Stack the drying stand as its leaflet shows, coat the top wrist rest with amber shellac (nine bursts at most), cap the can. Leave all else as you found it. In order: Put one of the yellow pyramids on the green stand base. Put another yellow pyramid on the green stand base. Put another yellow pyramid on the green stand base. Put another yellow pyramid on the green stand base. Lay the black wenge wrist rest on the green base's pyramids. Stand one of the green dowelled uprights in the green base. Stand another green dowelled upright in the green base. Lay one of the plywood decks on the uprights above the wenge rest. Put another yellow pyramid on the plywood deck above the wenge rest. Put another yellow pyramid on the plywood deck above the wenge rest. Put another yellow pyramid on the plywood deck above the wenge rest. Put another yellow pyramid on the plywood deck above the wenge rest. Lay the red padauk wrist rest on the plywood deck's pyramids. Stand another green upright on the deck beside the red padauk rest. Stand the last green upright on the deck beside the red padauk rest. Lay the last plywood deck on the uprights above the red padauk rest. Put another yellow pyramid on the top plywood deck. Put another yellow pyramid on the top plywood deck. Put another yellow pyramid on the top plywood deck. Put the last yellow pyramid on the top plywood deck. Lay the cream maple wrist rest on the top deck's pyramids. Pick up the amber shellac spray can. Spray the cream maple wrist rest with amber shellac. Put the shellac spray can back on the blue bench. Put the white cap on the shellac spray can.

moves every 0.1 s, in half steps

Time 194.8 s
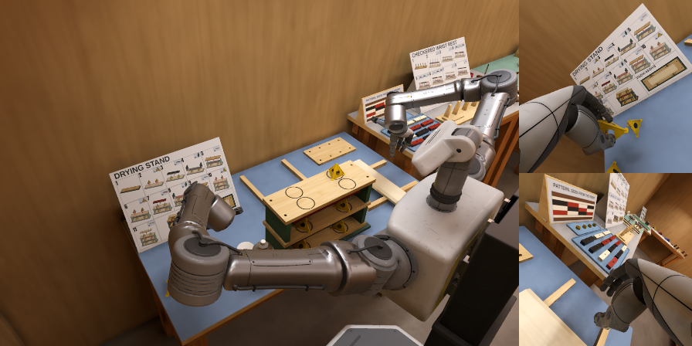C538 R640732582500600500574500568040t514522634i526579636m506578636r489544571e696644543 L447723464481598506567517428021t515468634i526431636m507431635r490456565e472642362

L549366516500490500500e520452500
L580390525499486499500e513448530
L604414535499480499500t500494499m500502500e507446564
L624446540499476499500t500494499e504444598
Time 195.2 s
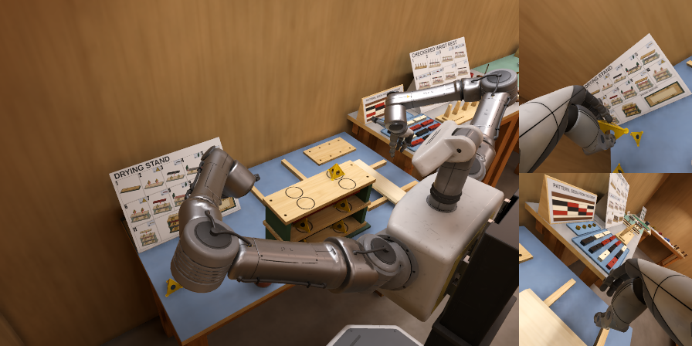C538 R640732581500600500574500568040t514522634i526579636m506578636r489544571e696644543 L461701468480598504573518434021t515469634i526431636m507431635r490455565e476632366

L634470545497474500500t500494499e505444627
L638488546499472501500t500494499e513446653
L640498545499472501500t500494498e527450667
L641502543499472499500t500494498e543456674
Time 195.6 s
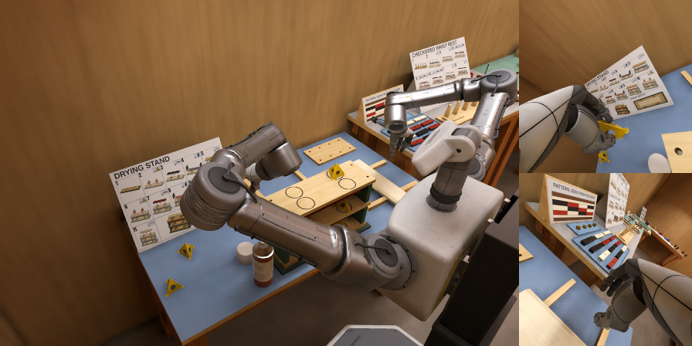C538 R640732582500600500574500568040t514522634i526579636m506578636r489544571e696644543 L489697477480598500585518450020t515468634i526431636m507431636r490455565e479621394

L641500543499472499500t500495498e558464676
L640500545500472500500t499495499e581464673
L640502545500472500500t499495499e598470662
L638502543499472499500t499495499e605484649
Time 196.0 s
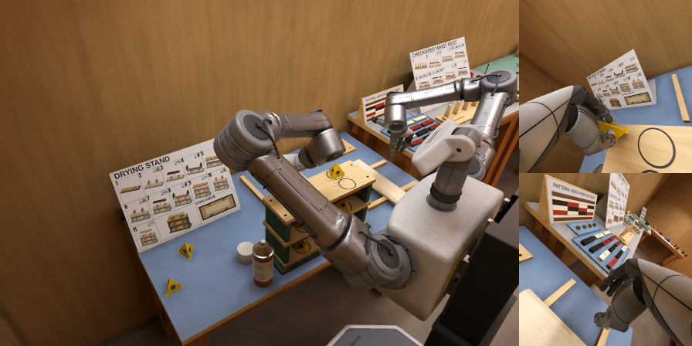C538 R640732582500600500574500568040t514522634i526579636m506578636r489544571e696644543 L517697486480598497593518467021t515469634i526432636m507432636r490455565e494613427

L638502543499474499500t499494499e601510639
L638502543500474500500t499494499e602522627
L638504543500474500500t499494499e612524614
L637506542500472500500t499495499e620524598
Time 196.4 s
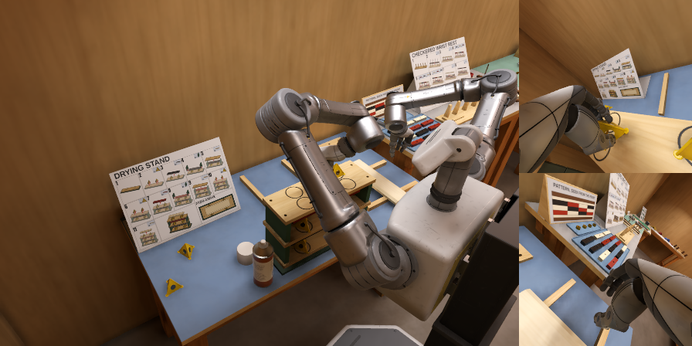C538 R640732582500600500574500568040t514522634i526579636m506578636r489544571e696644543 L545698495481598492597518485020t515468634i526432636m507432636r490455565e517615453

L635510540501474499500t499495498e621528586
L619516535501478499500t499494498
L593524529501482499500t499494499e580544559
L556528517500488497500t499495499e545546543
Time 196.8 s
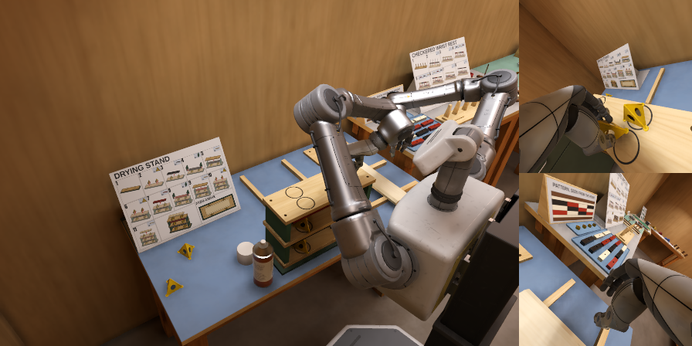C538 R641732582500600500574500568040t514522634i526579636m506578636r489544571e696644543 L570701503482598489598518502020t515468634i526432636m507432636r490456565e539621468

L524530504t499495499e517536526
L504520499t499494499
Lt499494499
Lt499495499
